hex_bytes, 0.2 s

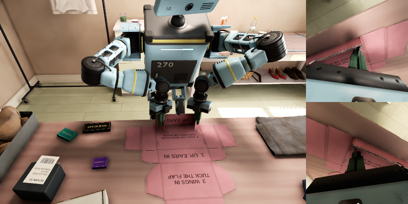R 50 637 651, 2 98 -22, 76 13 64, 3. L 240 635 666, 1 98 -21, 85 -12 -52, 2. Base. Camera 687, 1 61 79, 100 -1 0

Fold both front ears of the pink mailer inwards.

8088447F87F37FF669FFF8017C37FF7F77F89A8FFF800800800
